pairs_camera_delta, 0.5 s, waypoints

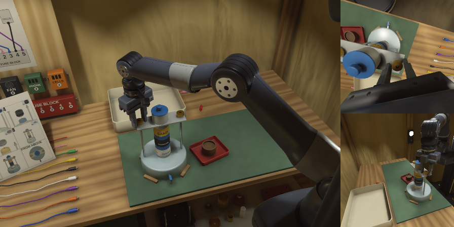R -108 27 1081, 5 77 64, -70 48 -52, 34. Base. Camera 1761, -5 -77 -64

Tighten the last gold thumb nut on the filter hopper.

position x=+0 y=+0 z=+0 rotation rx=+1.6 ry=+24.8 rz=+20.6 grip=-18 | base forward=+0 left=+0 turn_left=+0.0
